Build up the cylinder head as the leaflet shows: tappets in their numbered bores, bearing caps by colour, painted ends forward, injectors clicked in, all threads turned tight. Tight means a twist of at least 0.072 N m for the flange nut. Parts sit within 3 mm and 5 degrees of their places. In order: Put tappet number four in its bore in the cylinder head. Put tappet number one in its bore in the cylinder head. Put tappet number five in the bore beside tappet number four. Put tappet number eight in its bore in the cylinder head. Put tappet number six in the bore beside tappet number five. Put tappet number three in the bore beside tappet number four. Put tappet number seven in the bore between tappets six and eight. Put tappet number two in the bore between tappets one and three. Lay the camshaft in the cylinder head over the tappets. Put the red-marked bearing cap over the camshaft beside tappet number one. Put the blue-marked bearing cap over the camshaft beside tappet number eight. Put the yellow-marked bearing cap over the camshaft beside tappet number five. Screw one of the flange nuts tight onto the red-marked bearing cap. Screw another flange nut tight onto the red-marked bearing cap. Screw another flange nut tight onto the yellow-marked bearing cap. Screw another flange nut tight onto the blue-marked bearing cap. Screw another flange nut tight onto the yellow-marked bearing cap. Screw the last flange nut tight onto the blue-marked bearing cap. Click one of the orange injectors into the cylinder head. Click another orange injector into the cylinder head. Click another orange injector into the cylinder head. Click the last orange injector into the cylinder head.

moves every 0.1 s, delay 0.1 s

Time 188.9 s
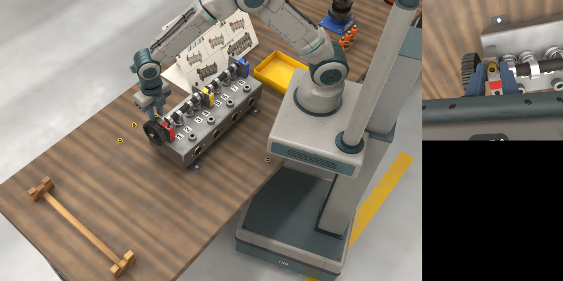C553 R456780487500600500556500583022e526673509

R499500500499443500500
R500500500500443500500e495506521
R500500500500443500500
R500500501500443500500
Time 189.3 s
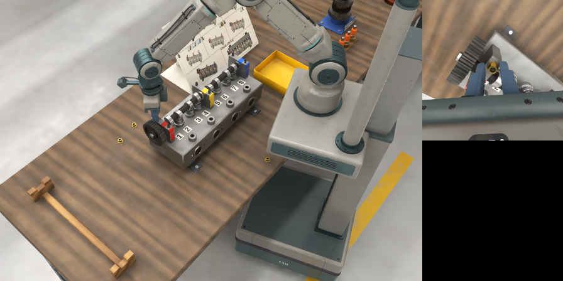C553 R455780487500600500476500597022e525675517

R500499500500443500500
R501500500500443499500
R500500500500443499500
R500500500499443500500
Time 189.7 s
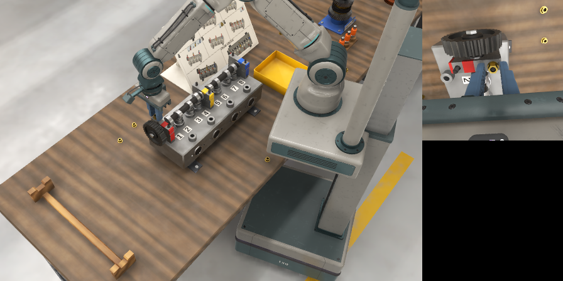C553 R456780487500600500418500557022e523677522

R500500500499443500500
R500500500500443500500
R500500500500443500500
R500500500500443500500e495513520
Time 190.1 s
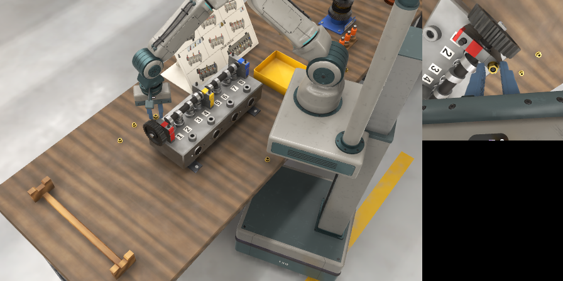C553 R455780487500600500405500468022e521682531

R500500500500443500500
R500500500500443500500
R500500500500443500500
R500500500500445499500
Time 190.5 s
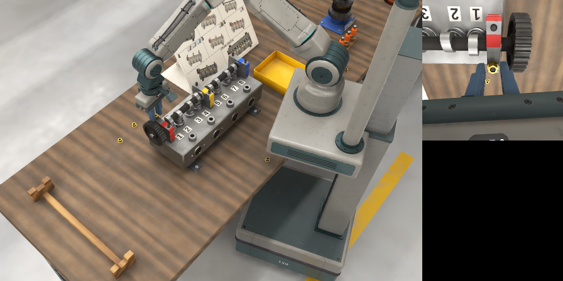C553 R455780487500600500460500408022e519687538

R500500501500453499500
R500500501500465500500
R501500500499480500500
Re499505505
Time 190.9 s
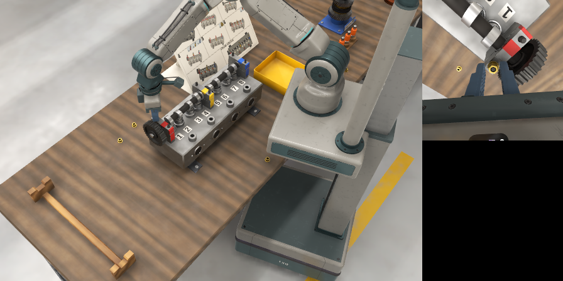C553 R456780487500600500520500402022e518691542

hold
R499500500500500500484
hold
hold
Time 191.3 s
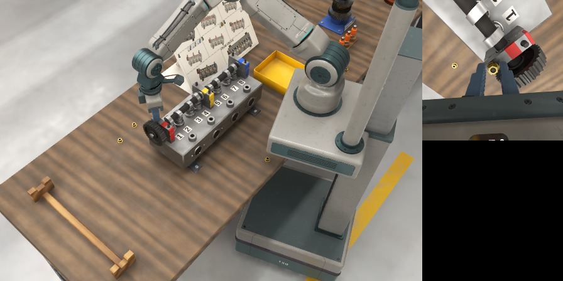C553 R456780487501600500523499403012e518692543

hold
hold
hold
R500499500500513500500
